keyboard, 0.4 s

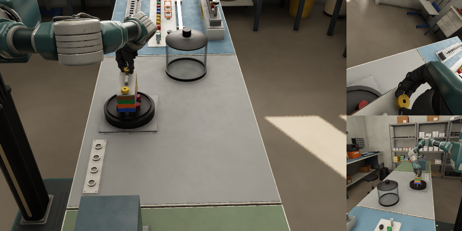R -165 679 1051, -1 100 0, -54 0 84, 12, tips 6 32 123, 25 56 124, 6 63 126, -10 41 57, -22 41 51. Base. Camera 832, 0 65 76, 100 0 0

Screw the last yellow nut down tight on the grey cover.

> z5 thumb -17 -23 6 index 2 8 2 middle 1 18 6 ring 0 -1 1 little 0 -1 1
